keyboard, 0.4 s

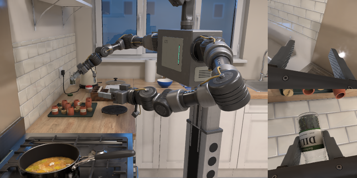R -430 369 1666, -76 61 -23, 28 0 -96, 42. L -114 286 1011, -85 4 53, -53 0 -85, 70. Base. Camera 1496, 0 26 97, 100 -1 0

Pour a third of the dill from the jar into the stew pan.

R> a7 r3 s64 q18 x9
